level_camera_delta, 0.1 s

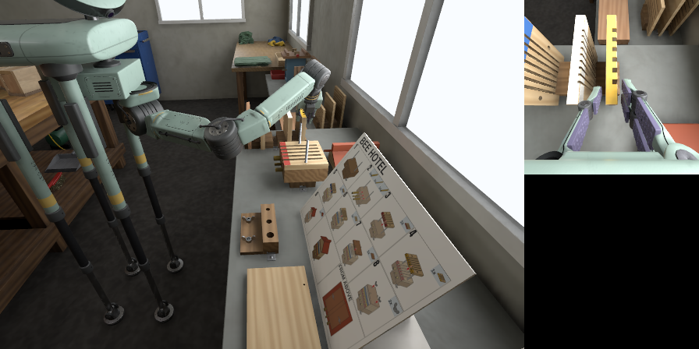R 160 421 1032, -3 82 57, 100 1 4, 32. Base. Camera 568, -1 56 83, 100 2 0

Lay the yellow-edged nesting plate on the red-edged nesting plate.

R500510504500500500500 B500500500
